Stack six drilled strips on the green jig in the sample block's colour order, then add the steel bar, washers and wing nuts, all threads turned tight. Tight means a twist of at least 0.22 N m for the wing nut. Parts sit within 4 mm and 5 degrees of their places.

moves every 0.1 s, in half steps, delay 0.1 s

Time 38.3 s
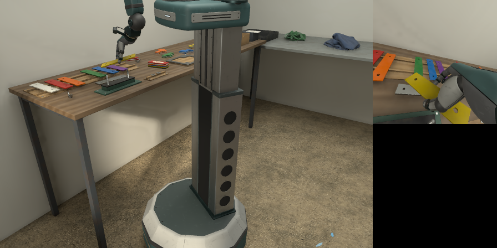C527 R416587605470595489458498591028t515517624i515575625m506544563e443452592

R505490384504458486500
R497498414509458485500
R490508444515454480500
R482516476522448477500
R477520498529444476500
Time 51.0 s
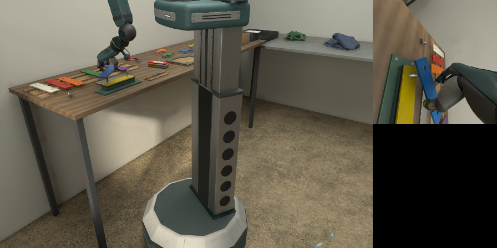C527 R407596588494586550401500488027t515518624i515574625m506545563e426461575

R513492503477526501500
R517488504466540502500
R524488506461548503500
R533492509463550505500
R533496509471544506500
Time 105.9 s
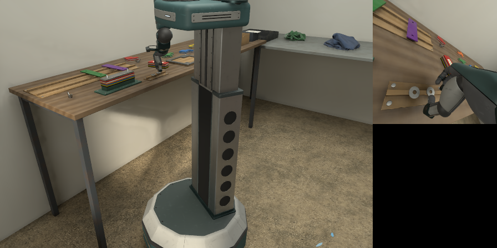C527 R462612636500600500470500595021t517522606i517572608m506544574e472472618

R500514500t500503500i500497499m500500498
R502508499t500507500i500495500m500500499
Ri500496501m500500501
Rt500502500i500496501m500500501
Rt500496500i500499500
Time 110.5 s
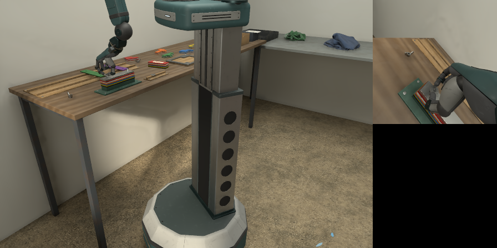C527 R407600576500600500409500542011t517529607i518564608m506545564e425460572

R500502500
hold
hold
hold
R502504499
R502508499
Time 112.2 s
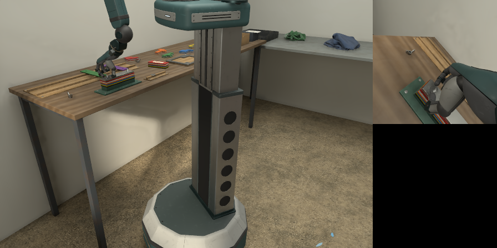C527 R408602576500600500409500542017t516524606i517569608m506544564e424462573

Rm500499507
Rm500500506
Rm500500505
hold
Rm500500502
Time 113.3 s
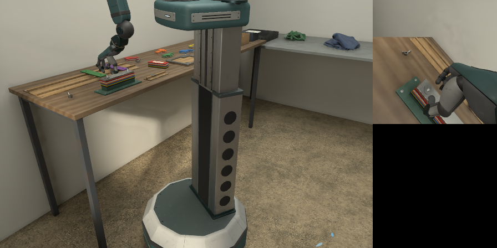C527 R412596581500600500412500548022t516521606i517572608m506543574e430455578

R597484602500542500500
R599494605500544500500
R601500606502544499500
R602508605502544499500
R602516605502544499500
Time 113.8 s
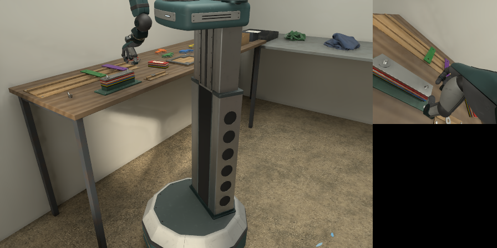C527 R436593606499600500437500577022t516521606i517572608m506543574e450454600

R595534596500538500500
R579556580502532499500
R556564555502520499500
R530556530502510499500
R513540513
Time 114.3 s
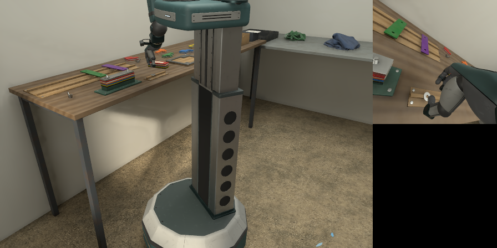C527 R455604626500600500460500592022t516521606i517572608m506544574e465466614

R505522503
R503510500500500500500
hold
R500504500
R500502500
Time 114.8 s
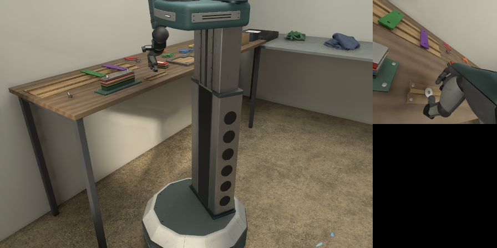C527 R456609626500600500461500592022t516521606i517572608m506544574e465470615

hold
hold
R500506500
R499514498
R499522498
R499526498t501506500i501494500
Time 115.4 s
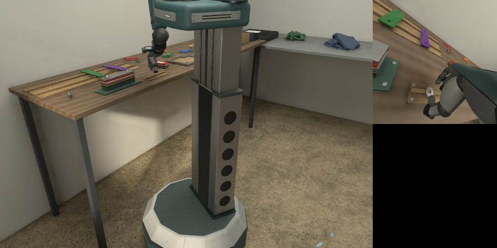C527 R456611626500600500461500592022t516521606i517572608m506544574e465471615

R499522498t501507500i500498499
R500516500t501503499i501497499m500500499
R500508500t501507500i501495500m500500501
Rt501507500i501496501
Ri500496500m500500501
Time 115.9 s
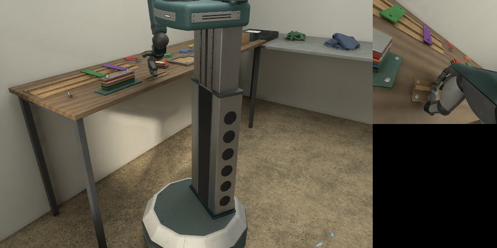C527 R456615626500600500461500592012t517528606i518566607m506543574e464476616

Rt500504500i500498500
Rt499496499i500497499m500500499
Rt500497498i501495498m500500497
hold
Rt500502499m500500497
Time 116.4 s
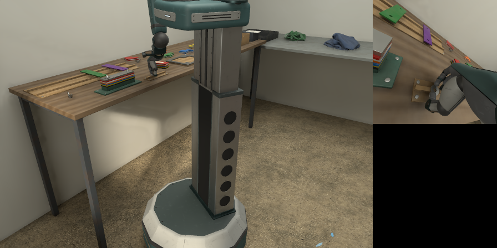C527 R456615626500600500461500592010t517529606i518564608m506543573e464476616

Rm500500497
Rt500504500m500500497
Ri500497499m500500497
Rt500502499m500500497
R500500500t500504498i500495499m500500497
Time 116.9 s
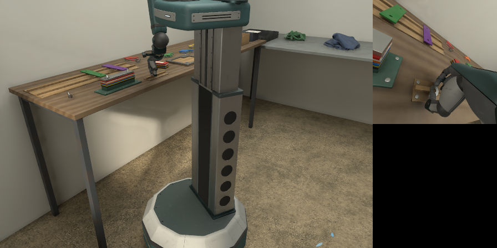C527 R456615626500600500461500592009t518529606i518563607m506544568e464476616

R500496500t500506497i501493498m500500497
R500490500t500507497i501491497
R500484500t501508497i502491496m500501498
R500472500m500501498
R499458498
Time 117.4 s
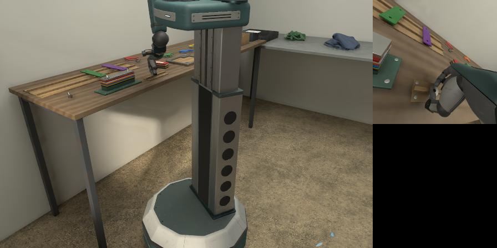C527 R456613626500600500461500592009t518530607i518563608m506544565e464472616

R485436489500494500500
R463414471499484498500
R437418449499474498500
R412448428499464498500
R401480421499460498500
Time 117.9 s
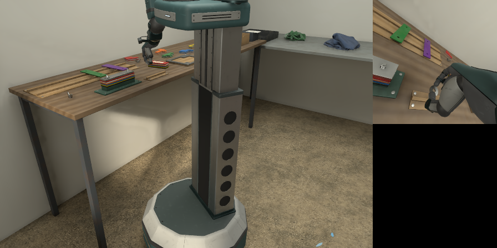C527 R446595619501600500449500586009t518529607i518563608m506545563e456454604

R402500423499462498500
R421512436499470498500
R447518455500480500500
R471520475500488500500
R487514490
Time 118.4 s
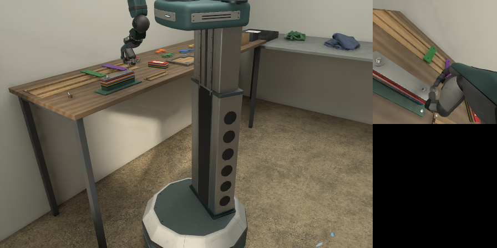C527 R428596603502600500428501569009t518529607i518563608m506545563e442456594

R495508497
R499506498
R499504498
hold
hold
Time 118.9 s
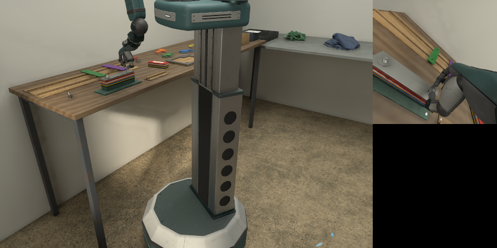C527 R427598603502600500427502568009t518529607i518563608m506545563e441457594

hold
R500502500498502501500
R500506500497504500500
R500508500
R500506500
R500504500
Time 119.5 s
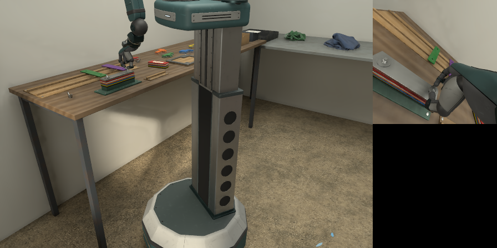C527 R427599603502600499428503569009t518529607i518563608m506545563e441458594

R500504500500500500500
hold
hold
hold
R502504499
R502508499
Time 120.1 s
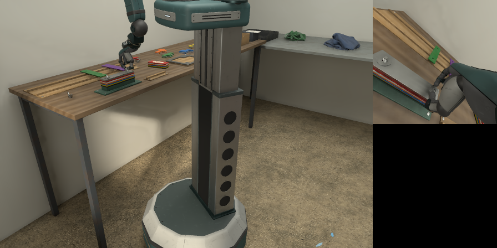C527 R427600603502600499428503569009t518529607i518563608m506545563e440459595

R500512500
R500512500
hold
hold
hold
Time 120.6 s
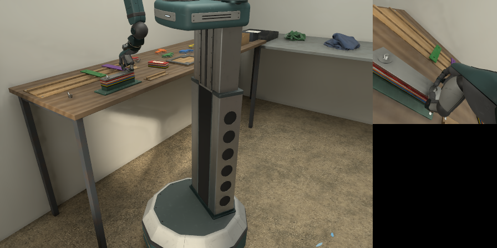C527 R427602602502600499428503569009t518529607i518563608m506545563e440462595

R500500500t500508497i501493498
Rt501502506i499502509m500500501
Rt498485516i496521517m500499505
Rt496470517i497536516m500499509
Rt497462511i497541511m500499509
Rt494466504m500500506
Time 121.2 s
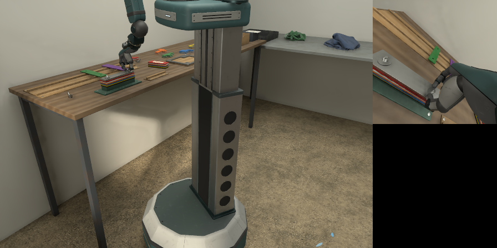C527 R427599602501600499428501569023t516515624i517563622m506543570e440459594

Rt500482498i499540501
Rt501492498i499544497
Ri499546494m500500501
Ri500516495
R504494499t500502500i500496501
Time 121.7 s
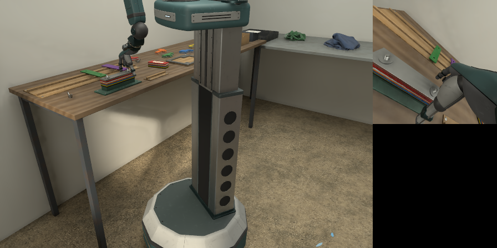C527 R426603603502600499428502569074t515488623i516610622m506543574e440462595

R499482496500498500500t500511501i500483504
R488468492502492499500t500516501i500479503
R462460469503480497500t500515501i500483502
R432460442503468497500t500513500i500487500
R411470423506460498500t500513500i500487500
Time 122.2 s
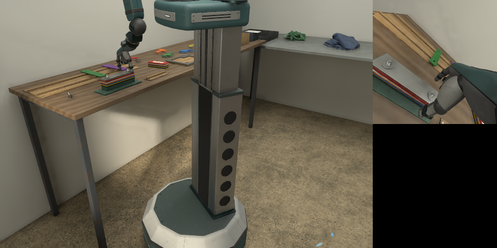C527 R422596598503600500421502562047t515504624i516589626m506543574e437454587

R401482418506456498500t500513500i500489500
R399492415506456498500t500504500i500498500
R397498414506458501500t500499500i500499500
R399502409506460501500t500502500i500497500
R398504408506462501500
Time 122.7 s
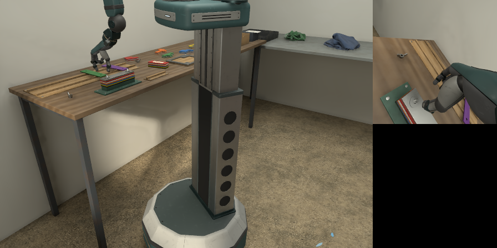C527 R399593580504600507405501531032t515514624i516579625m506543574e428451570

R398510411506464501500t500504500
R399518412506466501500t500504500i500496500
R413534424504472502500t500501500i499500500
R432550437504478502500t500501500
R457554460503486503500
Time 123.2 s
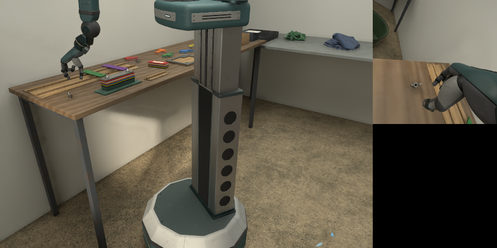C527 R372598558500599513400501499026t515518625i515574626m506543574e418461551

R479546478501492502500
R494530492
R500518497
R500508500
R500504500
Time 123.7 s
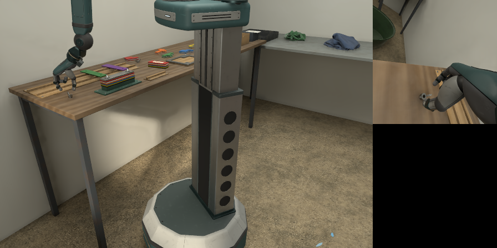C527 R368607554499599515400500493026t515518625i515575626m506543574e415468549

R500502500
R502502499
hold
hold
R504506502
R508514504
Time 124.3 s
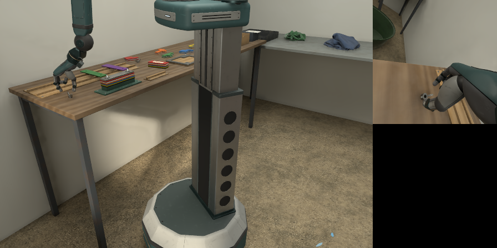C527 R368607554499599515400500493026t515518625i515575626m506543574e415469549

R509526505500502500500
R507534505t499506500i500493500
R504530502t500512500i501487500
R502518499t500512500i501487500
R500508500t500506500i500497500
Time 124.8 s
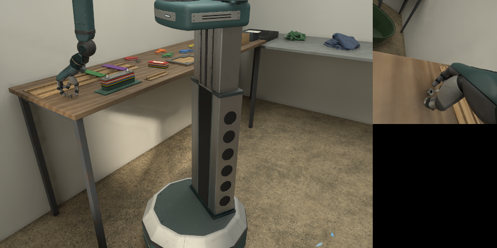C527 R370614555499599515400500494019t515523625i515570626m506543574e414474550

Rt500505499i500494499m500500499
Rt500509498i501489497m500500497
Rt501512496i502485495
Ri502488496m500500497
Rt501511497m500500497
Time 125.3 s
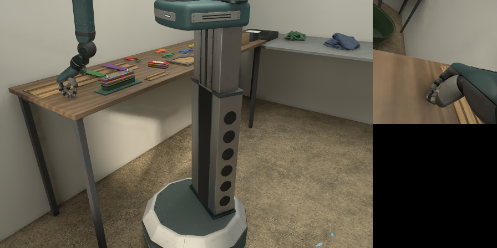C527 R370615554499599515400500494003t515533624i516559624m506543572e414475550

Rt501506499i501494499m500500497
Rt500503500i500498500m500500497
Rt500504499i500497499m500500497
Rt501506498i501495498m500500497
R500498500i501496499m500500497
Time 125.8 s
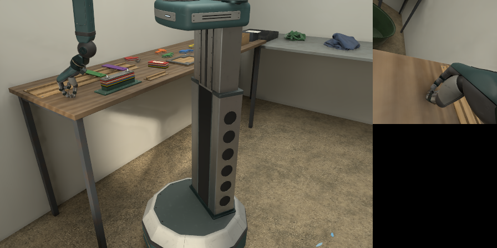C527 R370615555499599515400500494004t515533624i516560625m507544567e414475550

R500480500t500504499i500497499
R503456500t500503499m500501498
R514422507500502500500i500496499m500501499
R530400517500504500500m500501500
R558406532500510500500t501505499i501495499
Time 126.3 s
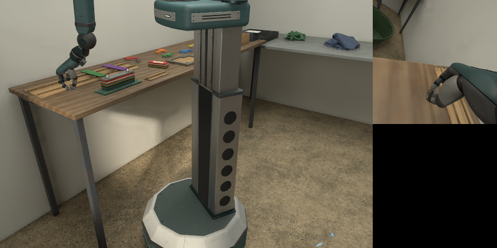C527 R371603555499599515400500495005t516533624i516560625m507545564e416466550

R584430548500514500500t500506499i501494499
R601460559500520500500t500507498i501492498m500500499
R608486564500522500500t500508498i501491497
R602500561500522500500t501509497i502490496m500500498
R590506553501520502500t501511497i502489496
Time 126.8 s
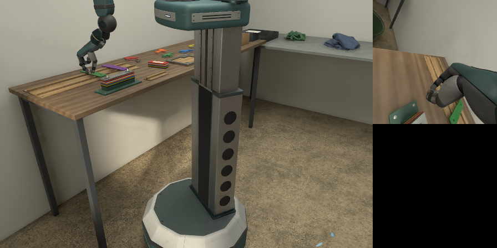C527 R395590568500599515401499511004t515533624i516559625m507545564e425450559

R566510539500516500500
R540512527502510499500
R520512515t501507498i501494498
R508510506t501503499i500497499
Rm500500501
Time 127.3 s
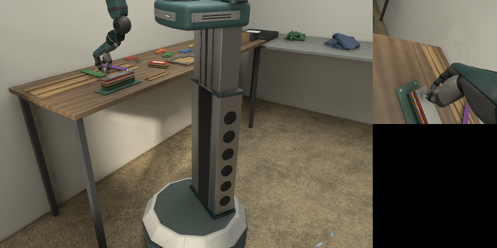C527 R407593575502599515402499520004t516533624i516560625m507545563e427453569

R500504503m500500502
hold
hold
hold
R502504499
R503508500
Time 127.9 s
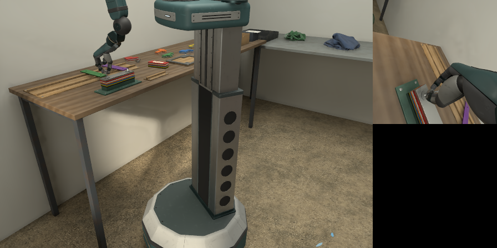C527 R407593576502599515402499520005t516533624i516560625m507545564e426454569

R503510500
R501508502
R500506500
R500504500
hold
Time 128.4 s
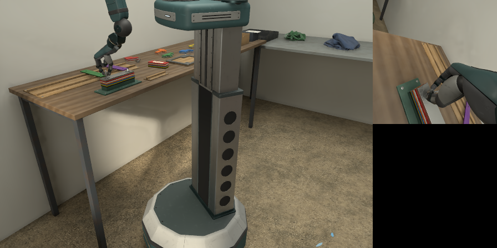C527 R407595576502599515402499520005t516533624i516560625m507545565e425456570

R498502501
hold
R500500500
hold
R500502500
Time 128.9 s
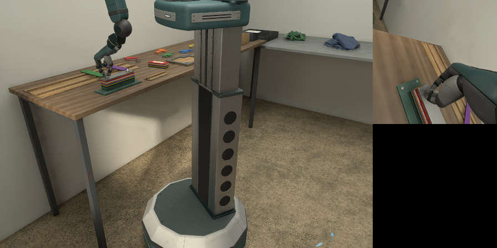C527 R407596576502599515402499520005t516533624i516560625m507545565e425456570

R500504500
R500504500
hold
R498502501t499505499i501495499
Rt499504499i500496499
Rt500501500i500499500
Rt500499500i500502500
Rt500497500i500504500
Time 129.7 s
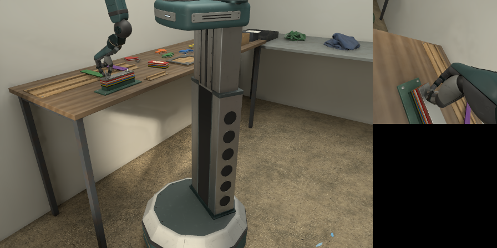C527 R407596576502599515402499520005t516532624i516559625m507545565e425457570

Rt500495500i500506500
Rt499485500i499515500m500500502
Rt499487500m500499507
Rt499491500m500499507
Rm499499507
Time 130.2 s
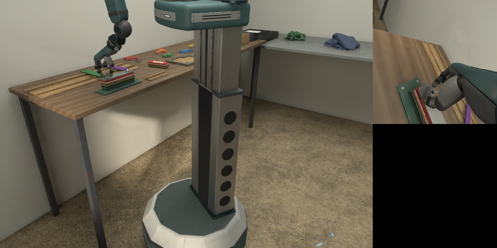C527 R407597576502599515402499520025t515519624i515574625m507544569e425457570

hold
hold
hold
R502498499
R504494499
R507492499
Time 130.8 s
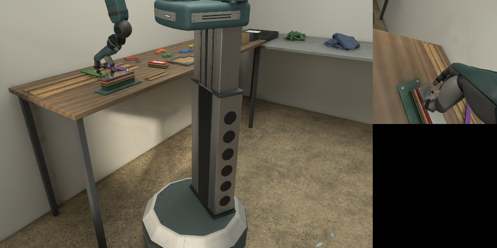C527 R407596576502599515402499520028t515517624i515576625m506543574e425456570

R510492500
R513494500500502500500
R515496509498506501500
R520498517496512501500
R537500516496516501500
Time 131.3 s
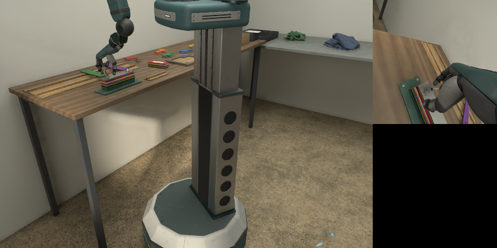C527 R410595577502599515403498524028t515517624i515576625m506543574e427455572

R551500505496516501500
R547500479496508501500i500499500
R530502457496498501500i500496500
R496502451496492501500
R467502460494492499500i501493500
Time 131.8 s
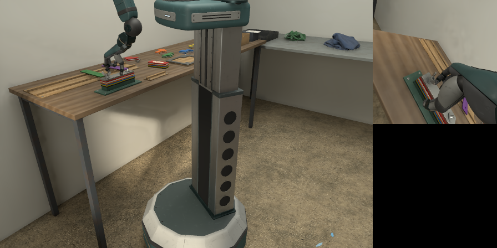C527 R419595573501599510405498530030t515517624i514580625m506543574e425457571

R450500490494498499500i502494500
R450500518494508499500
R472500541494516502500i501501501
R501500548494522502500i500503501
R534500532494520502500i500505501
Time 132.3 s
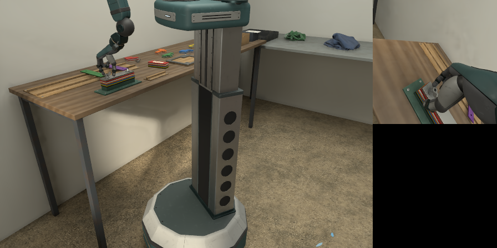C527 R410595575501600505406499535025t515517624i516571625m506543574e427455572

R553500508496516501500i499504500
R549502478496506501500
R528502456496498501500
R493502451496490501500
R464502462497488500500i501494500
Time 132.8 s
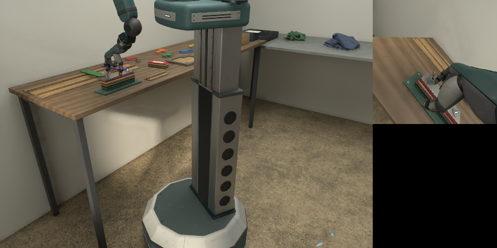C527 R419595572500600501409499542030t515517624i514580626m506543574e426457571

R450502492i502495500
R451502520499500498500
R478500542500510500500i501501500
R508500548500514500500i500503500
R537500529500512500500i499503500
